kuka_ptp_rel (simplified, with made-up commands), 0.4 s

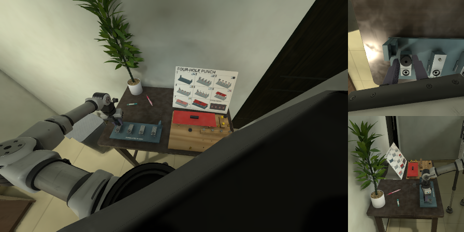R joints -51 93 111 89 86 69 164, 783 89 59, 0 0 -100, -35 -94 0, 31. Torso joints 669. Camera 235 -35 703, 53 -28 -80, -47 -88 0

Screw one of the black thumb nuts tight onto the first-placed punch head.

PTP_REL {A1 -0.29, A2 1.76, A3 -0.67, A4 0.81, A5 -1.48, A6 0.64, A7 -18.98}
